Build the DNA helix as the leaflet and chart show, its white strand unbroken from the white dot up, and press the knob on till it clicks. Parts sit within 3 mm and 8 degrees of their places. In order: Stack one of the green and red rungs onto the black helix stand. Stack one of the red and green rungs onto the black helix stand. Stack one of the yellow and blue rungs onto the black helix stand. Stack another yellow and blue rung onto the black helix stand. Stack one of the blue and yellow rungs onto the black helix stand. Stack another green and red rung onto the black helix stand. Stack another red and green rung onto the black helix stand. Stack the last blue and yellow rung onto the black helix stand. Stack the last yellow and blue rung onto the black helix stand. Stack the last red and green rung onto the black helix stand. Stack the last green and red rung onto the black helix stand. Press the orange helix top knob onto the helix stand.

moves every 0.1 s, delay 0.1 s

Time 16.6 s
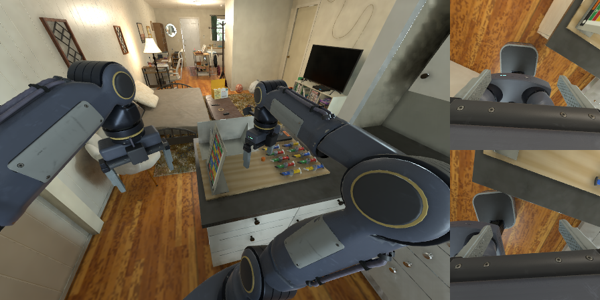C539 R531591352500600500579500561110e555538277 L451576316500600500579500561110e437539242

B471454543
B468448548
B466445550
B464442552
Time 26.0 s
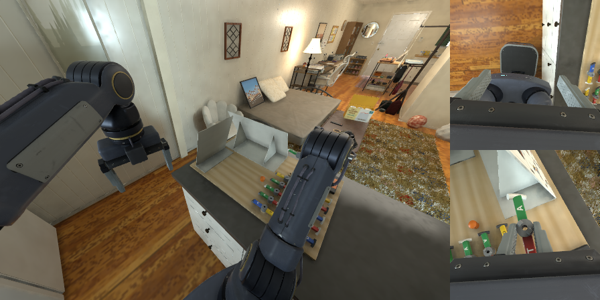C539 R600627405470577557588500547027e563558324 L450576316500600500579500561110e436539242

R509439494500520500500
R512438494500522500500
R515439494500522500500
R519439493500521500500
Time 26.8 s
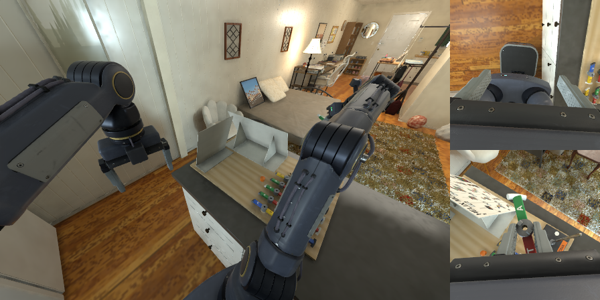C539 R617577401507577564599500489026e555546310 L450576316500600500579500561110e436539242

R542492492500507500500
R530511494501504500500
R515515496
R504510497
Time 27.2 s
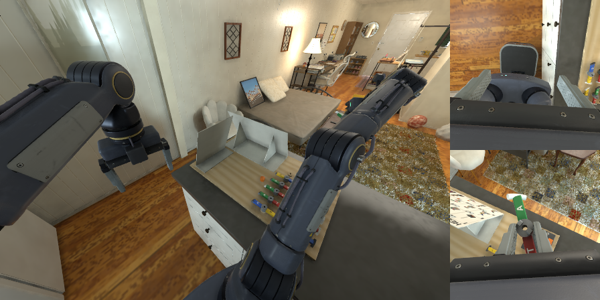C539 R632576398513577563598500479026e563553317 L450576316500600500579500561110e436539242

R500506497
R500502498
hold
hold
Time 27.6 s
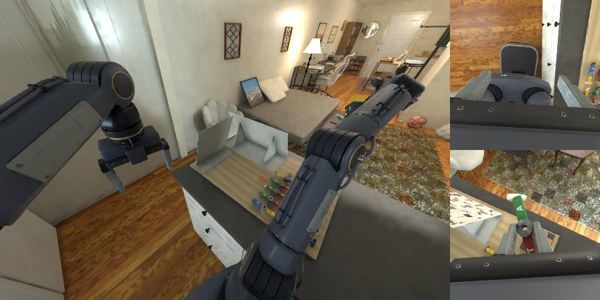C539 R633578398513576563598500479026e563553317 L450576316500600500579500561110e436539242

R505499497500504500500
R511500496500509500500
R515502495500513500500
R516504494500515500500
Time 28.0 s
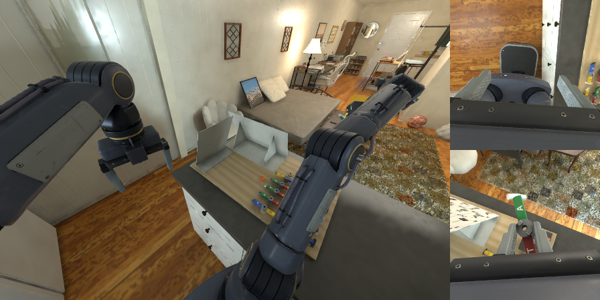C539 R636578398519577561596500471026e563553318 L450576316500600500579500561110e436539242

R514506494500517500500
R512509495500517500500
R509511496500517500500
R508513496501517500500
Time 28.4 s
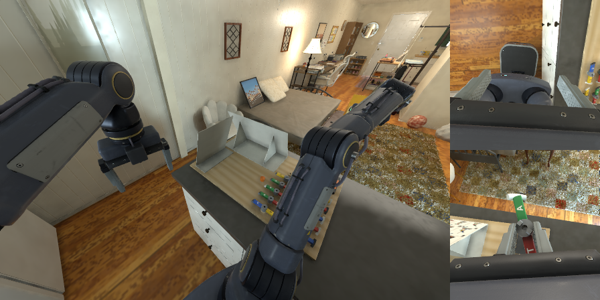C539 R642582396533577555586500448026e560553319 L450576316500600500579500561110e436539242

R505513497501514500500
R502511497500511500500
R501508498499508500500
R500505498500505499500
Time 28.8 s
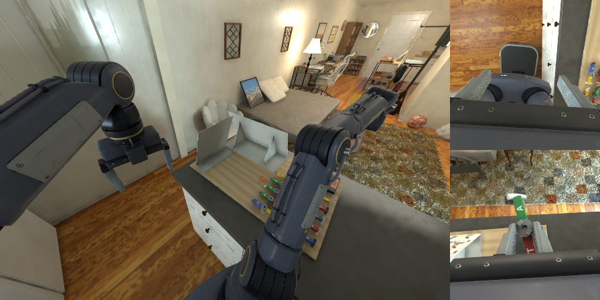C539 R644588395543577548574500433026e557552320 L450576316500600500579500561110e436539242

hold
R499499497500500500500
hold
hold
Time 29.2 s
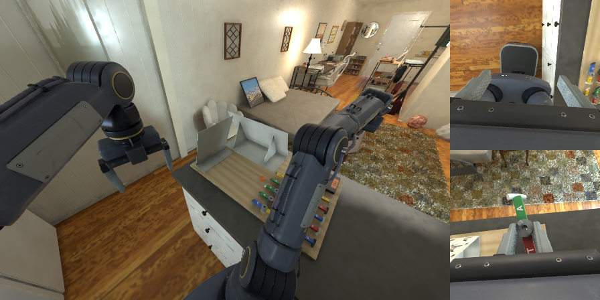C539 R644589395545577546572500431026e555552321 L450576316500600500579500561110e436539242

R500499499
R499500499500501500500
R499501499
R499502499
R500504499
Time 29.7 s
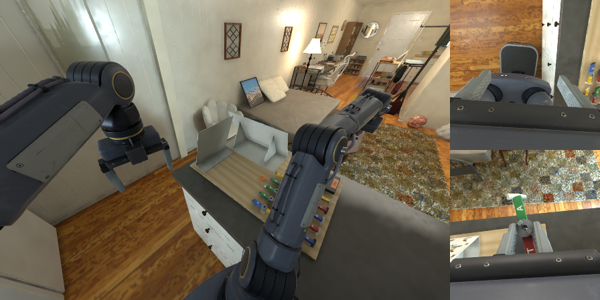C539 R644589396545577546571500430026e555552321 L450576316500600500579500561110e436539242

R500505498
R499505498
R499504498
R500504498
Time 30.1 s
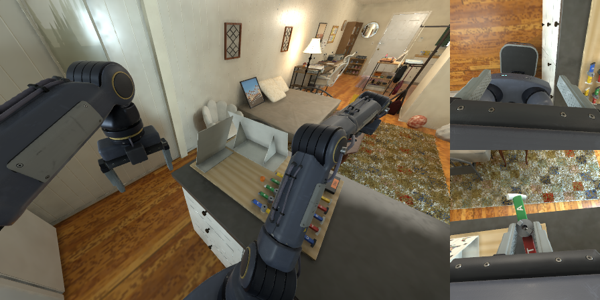C539 R644592396545577546571500430026e555552321 L450576316500600500579500561110e436539242

R500505498
R500505498
R499504498
R499504499
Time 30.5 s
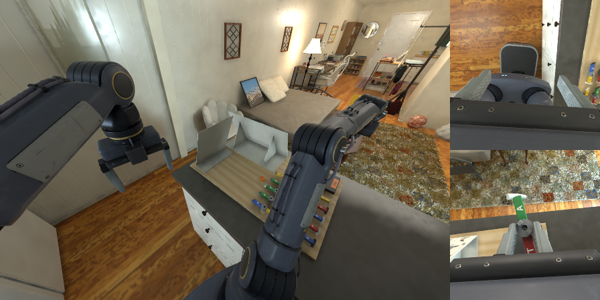C539 R644594396545577546571500430026e555552321 L450576316500600500579500561110e436539242

R499502499
hold
hold
hold
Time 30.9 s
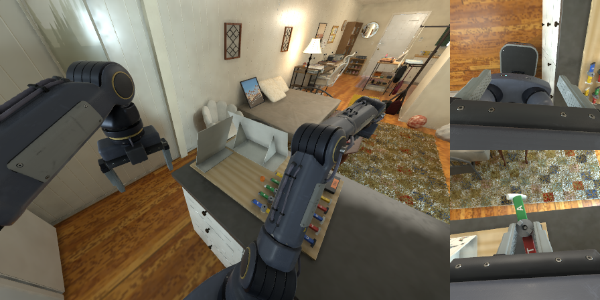C539 R644596396545577546571500430026e555552321 L450576316500600500579500561110e436539242

R499512499
R500526499500502501500
R500539499500503500500
R499544499501503500500
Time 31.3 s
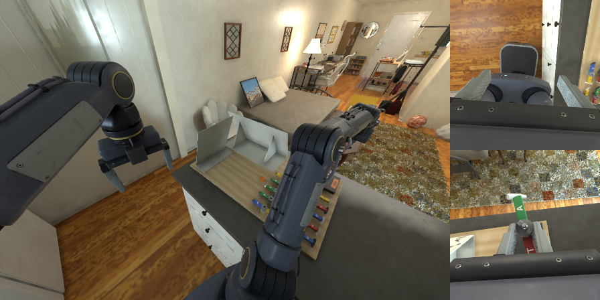C539 R644603396545577545570500429026e555552322 L450576316500600500579500561110e436539242

R499549499501503500500
R500550499500503500500e500512516
R500550499500503500500
R499550499500504500500
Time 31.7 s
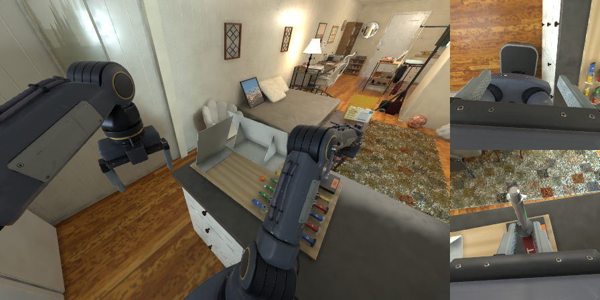C539 R644624396547577543567500426026e554555326 L450576316500600500579500561110e436539242

R499549499500504500500
R499548499500503500500
R499544499500503500500
R500537499
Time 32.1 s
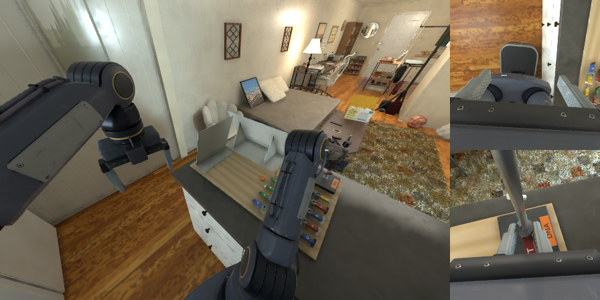C539 R644646396550577540563500422026e556562333 L450576316500600500579500561110e436539242

R499528499
R499520499
R499512499
R500508499
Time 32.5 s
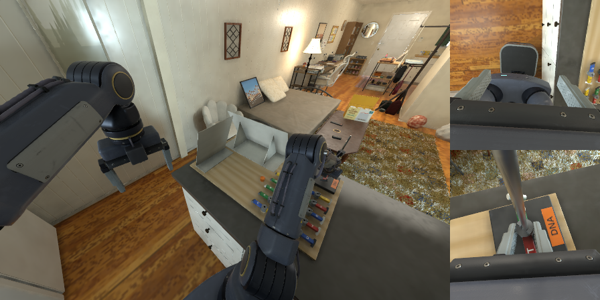C539 R644658395550577539562500421026e559568336 L450576316500600500579500561110e436539242

R500505499
R499503499
R499501499
hold
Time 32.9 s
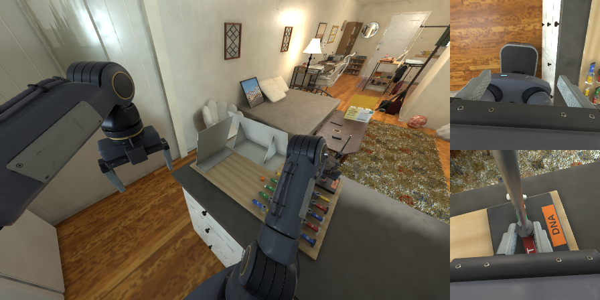C539 R644660395550577539562500421026e561569337 L450576316500600500579500561110e436539242

hold
R500500499500500500518
hold
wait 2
R500498498
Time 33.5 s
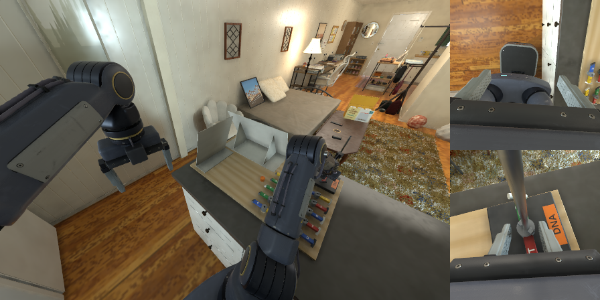C539 R644660396550577539562500421044e561570337 L450576316500600500579500561110e436539242

hold
R496495495
R491490491
R482483484500504500500
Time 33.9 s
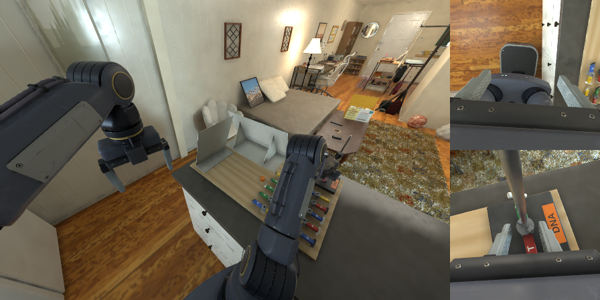C539 R642659394550577539562500421044e560569336 L450576316500600500579500561110e436539241

R474479477500511501500
R467478471500518501500
R464481465500524500500
R463484462500527499500
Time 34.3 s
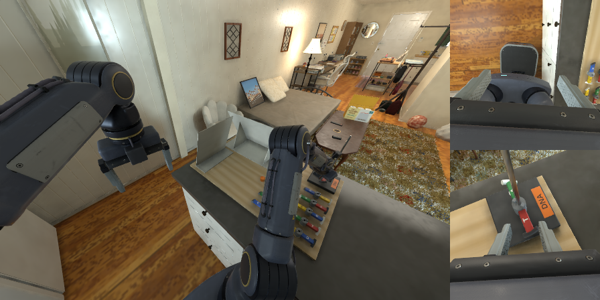C539 R631651384556577529546500411044e545561336 L450576316500600500579500561110e436539242

R464487460500529499500
R463491457500530500500
R463495457500530500500
R462498456500530499500
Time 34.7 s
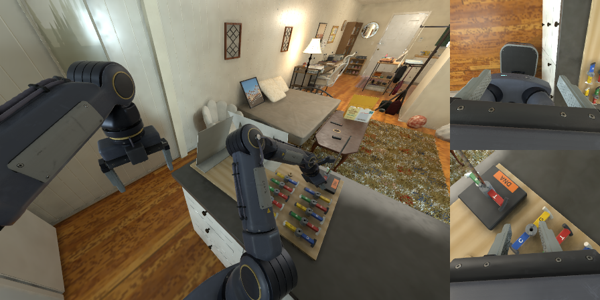C539 R616647367563577504506501400044e516565341 L450576316500600500579500561110e437539242

R462501456499529499500
R462505455499530500500
R462510454500530500500
R465514459500527500500
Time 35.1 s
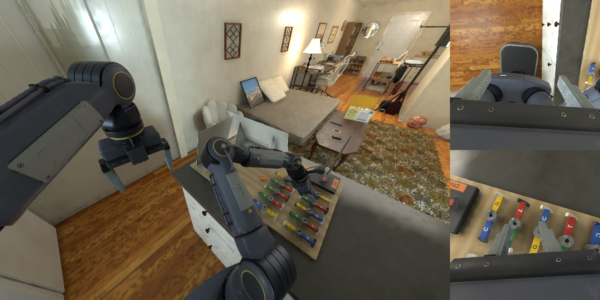C539 R600649349560577477464501407044e495578343 L451576316500600500579500561110e437539242

R470516466499523500500
R477516473499519500500
R485514482500513500500
R492509489500508500500
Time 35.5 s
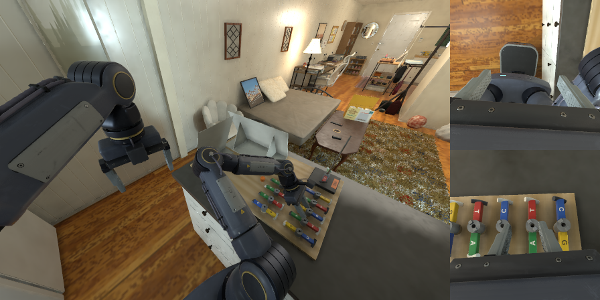C539 R588655336550576460437501422044e486588343 L451576316500600500579500561110e437539242

R496504495
hold
hold
hold
R504509495500500501500
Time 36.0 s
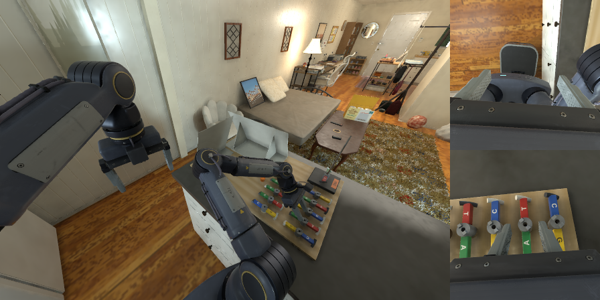C539 R587657334548576457433501425044e485590344 L451576316500600500579500561110e437539242

R508518492
R507520493
R503516496
R501512497
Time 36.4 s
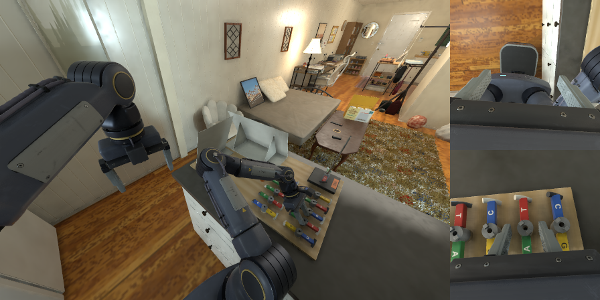C539 R589663333548577457433500425044e488592346 L451576316500600500579500561110e437539242

R500507498500499500460
R500502499500499500460
R500500499500500500460
hold
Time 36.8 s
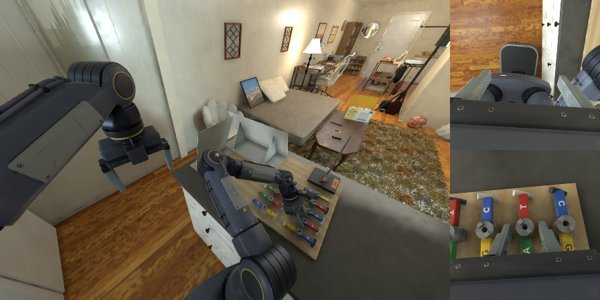C539 R589667332548577457434500425044e489594347 L451576316500600500579500561110e437539242

R500499498500500500471
hold
R499498499
R499494499
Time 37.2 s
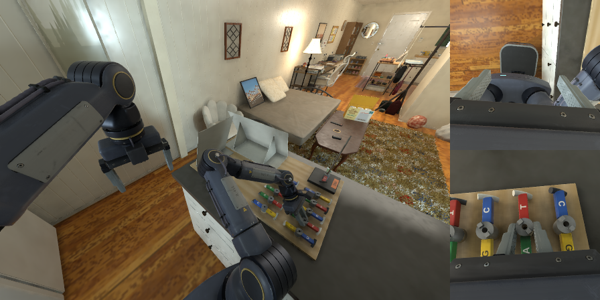C539 R589667332548577457434499425027e489594347 L451576316500600500579500561110e437539242

R500487499
R501475499501498500500
R502464501500494500500
R506453508500485500500
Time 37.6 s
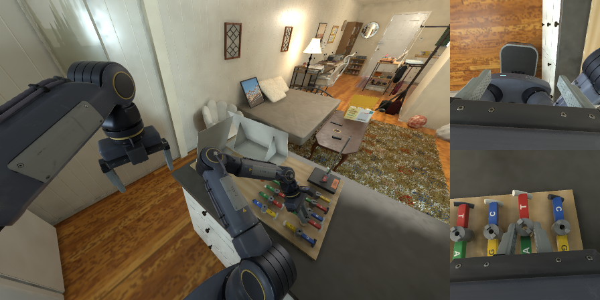C539 R590660332549577459436500423027e488590345 L451576316500600500579500561110e437539242

R511445515500476500500
R515441520500472500500
R518442523500470500500
R520445525500471499500e511458468
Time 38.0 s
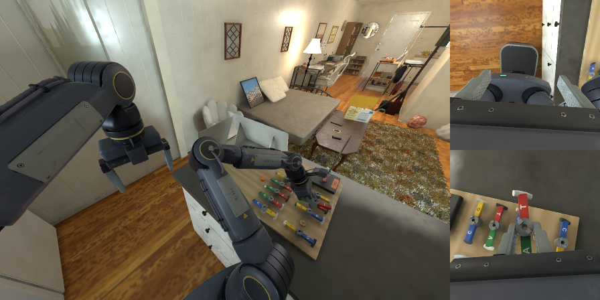C539 R595636340559577478466500406027e487572334 L451576316500600500579500561110e437539242

R522446527500471499500
R524447530500471499500
R526450530500473499500
R529452533500473499500
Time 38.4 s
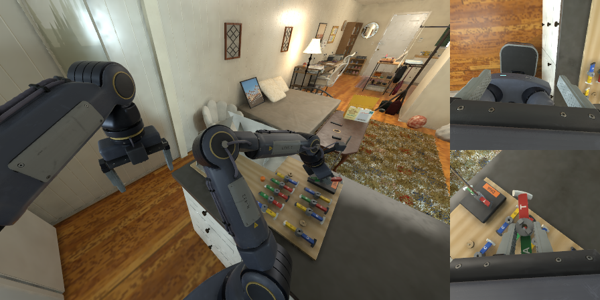C539 R604614353563577505508500400027e495554320 L451576316500600500579500561110e437539242

R531456534500475500500
R533460536501476500500
R533465536501478500500
R527475529501484500500
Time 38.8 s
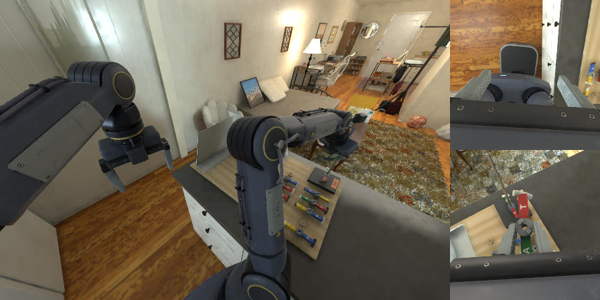C539 R617596368557577527544499410027e516541309 L450576316500600500579500561110e436539242

R521484521501489499500
R516489517501492499500
R515490516500493500500
R516489515500493500500
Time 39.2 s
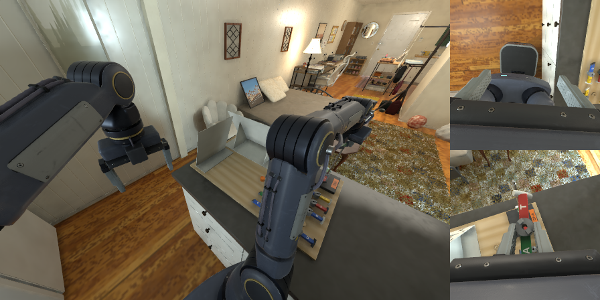C539 R626589378552577536558499418027e534539306 L450576316500600500579500561110e436539242

R516491514501494499500
R516494515501495500500
R516496516501495500500
R517497516501495500500
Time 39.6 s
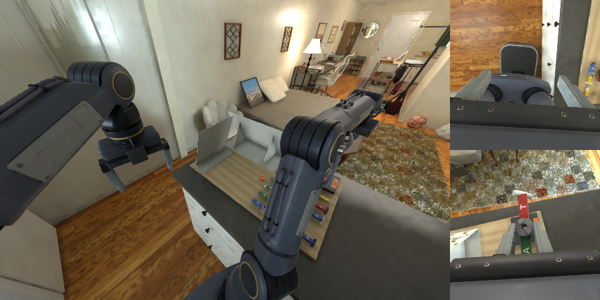C539 R633587385549577541565499424027e543542310 L450576316500600500579500561110e436539242

R518498515500495500500
R521501517500495500500
R522504518501495500500
R515507511
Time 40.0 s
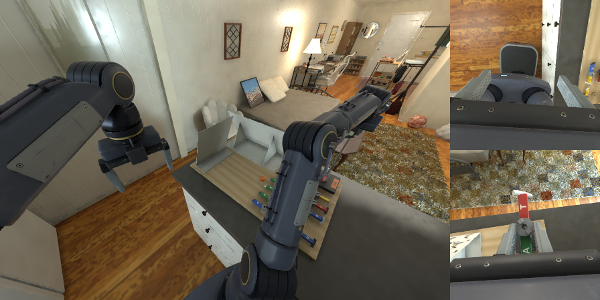C539 R641587394545577544570500429027e550550322 L450576316500600500579500561110e436539242

R505507503
R499503498
R499500497500500499500
hold
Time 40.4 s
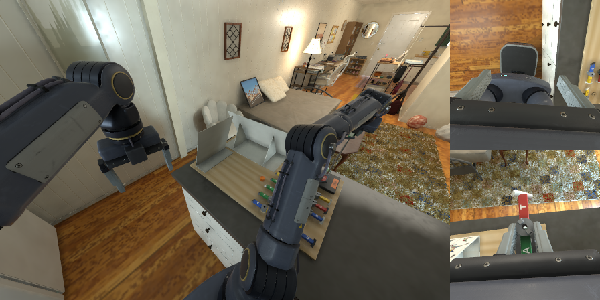C539 R644590396545577546571500430027e553554325 L450576316500600500579500561110e436539242

hold
hold
R499499498500499500500
R499501498
R499503498
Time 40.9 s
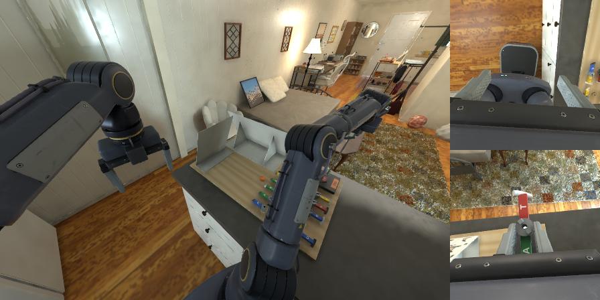C539 R644590396545577546572499431027e553554325 L450576316500600500579500561110e436539242

R499504498
R500504498
R500504498
R500505498
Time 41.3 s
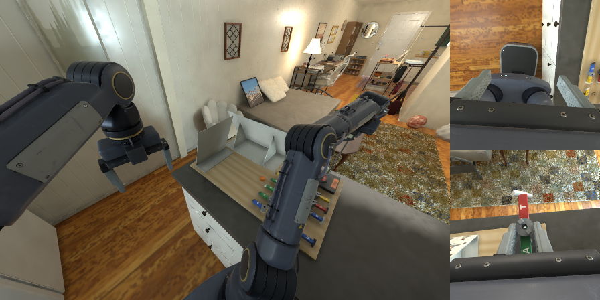C539 R644592396545577546572499431027e553554325 L450576316500600500579500561110e436539242

R500505498
R500504498
R499504498
R499505498
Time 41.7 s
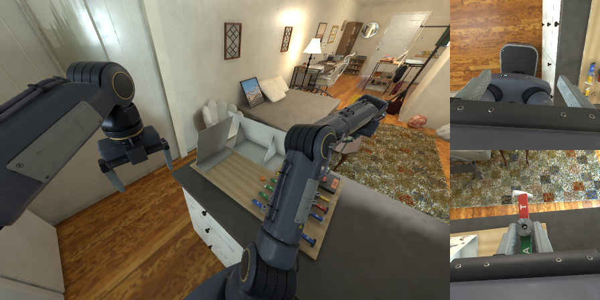C539 R644594396545577546572499431027e552554325 L450576316500600500579500561110e436539242

R499507498500500501500
R500499499500500500500
R500499498499500501500
hold
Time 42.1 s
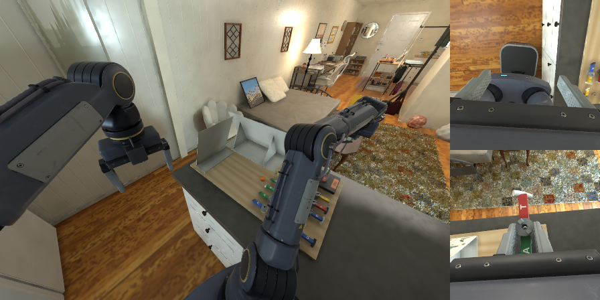C539 R644594396545576547572500431027e552553325 L450576316500600500579500561110e436539242

hold
hold
hold
hold
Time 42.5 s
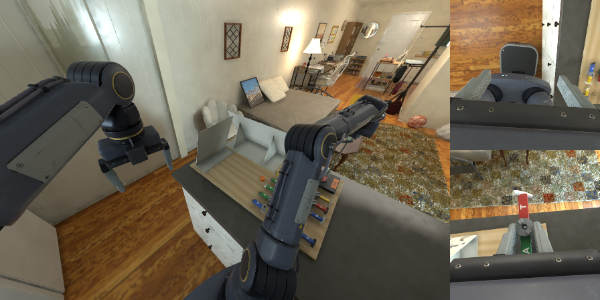C539 R644594396545577546572500431027e552554325 L450576316500600500579500561110e436539242

hold
R500497499500500501500
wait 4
R500499499
R500501499
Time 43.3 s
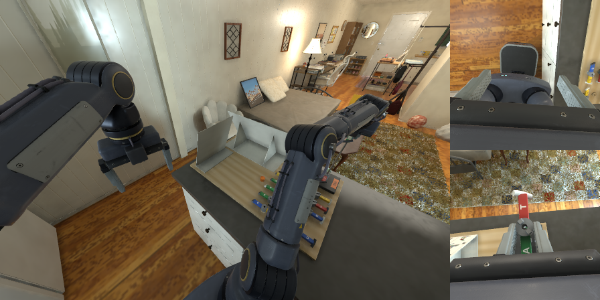C539 R644594396544577546572500431027e553554325 L450576316500600500579500561110e436539242

R500503499
R500504499
R500505499
R500507499
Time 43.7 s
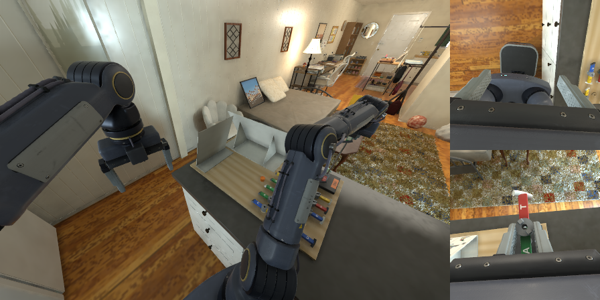C539 R644594396544577547572500431027e553554325 L450576316500600500579500561110e436539242

hold
R500499499
R500499499499500501500
hold
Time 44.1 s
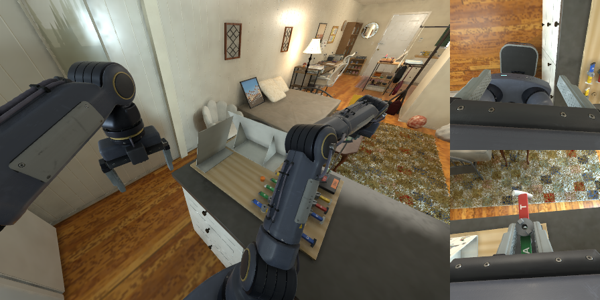C539 R644594396544577546572500431027e553554325 L450576316500600500579500561110e436539242

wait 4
R500498499
R500497499
R499497498
hold
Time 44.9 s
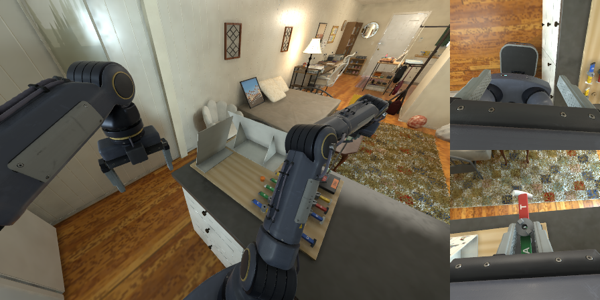C539 R644594396544577546572500431027e553554325 L450576316500600500579500561110e436539242

hold
hold
R499501498
R499503498
R500503498
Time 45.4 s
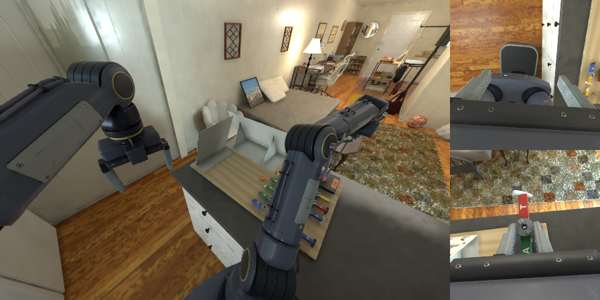C539 R644594396544577546572500431027e553554325 L450576316500600500579500561110e436539242

R500505498
R500507498
hold
R500499498499500501500
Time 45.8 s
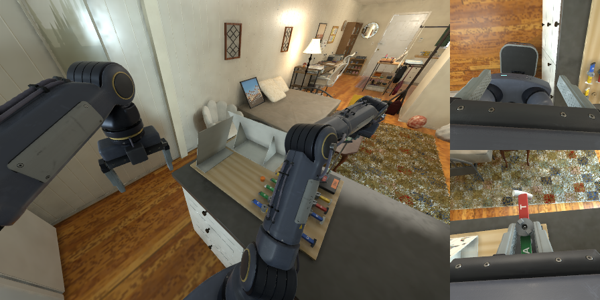C539 R644594396545576547572500431027e553553325 L450576316500600500579500561110e437539242

hold
hold
hold
hold
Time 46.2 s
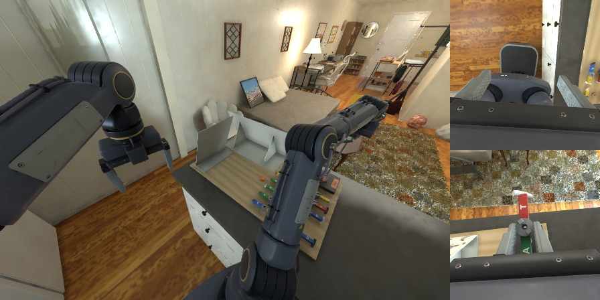C539 R644594396544577547572500431027e553553324 L450576316500600500579500561110e436539242

hold
hold
R500497499
R500497498500500500500
R499497497
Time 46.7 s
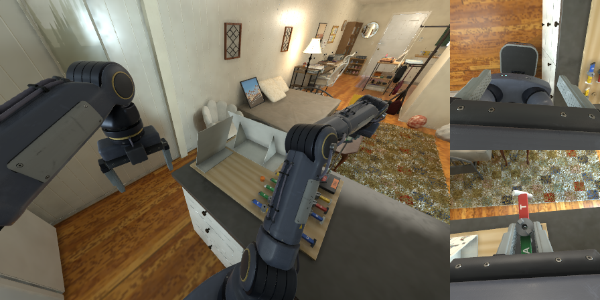C539 R644594396544577546572500431027e553553324 L450576316500600500579500561110e436539242

hold
hold
R499500498
R499502498
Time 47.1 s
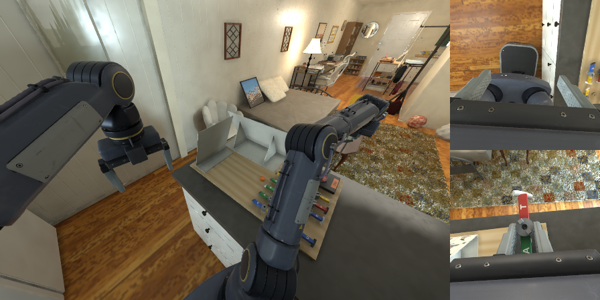C539 R644594395544577546572500431027e553553324 L450576316500600500579500561110e436539242

R499503498
R500503499
R499504498
R499503498
